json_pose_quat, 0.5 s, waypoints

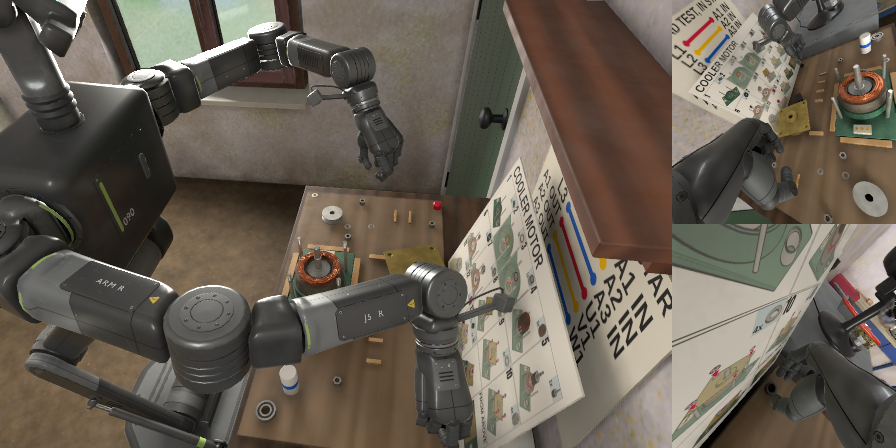R 651 -246 55, -1 0 -100, 26 -96 -1, 26, tips 15 26 124, 24 67 125, 6 68 125, -10 40 66, -21 39 59. L 498 206 165, 0 0 -100, -65 76 0, 11, tips 17 -28 106, 17 -65 108, 6 -43 74, -10 -40 66, -21 -39 59. Base. Camera 546 -530 744, -13 70 -70, 99 15 -3
{"right": {"position": [0.651, -0.246, 0.055], "rotation": [0.002, -0.991, -0.133, 0.003], "gripper": 0.026, "thumb": [0.015, 0.026, 0.124], "index": [0.024, 0.067, 0.125], "middle": [0.006, 0.068, 0.125], "ring": [-0.010, 0.040, 0.066], "little": [-0.021, 0.039, 0.059]}, "left": {"position": [0.498, 0.206, 0.165], "rotation": [0.001, 0.346, -0.938, 0.000], "gripper": 0.011, "thumb": [0.017, -0.028, 0.106], "index": [0.017, -0.065, 0.108], "middle": [0.006, -0.043, 0.074], "ring": [-0.010, -0.040, 0.066], "little": [-0.021, -0.039, 0.059]}, "base": [0.000, 0.000, 0.000]}

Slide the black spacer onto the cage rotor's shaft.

{"right": {"position": [0.653, -0.248, 0.027], "rotation": [0.001, -0.991, -0.133, 0.002], "thumb": [0.015, 0.027, 0.125], "index": [0.024, 0.068, 0.126], "middle": [0.006, 0.067, 0.125], "ring": [-0.010, 0.040, 0.065]}, "left": {"gripper": 0.012, "index": [0.017, -0.066, 0.108]}}
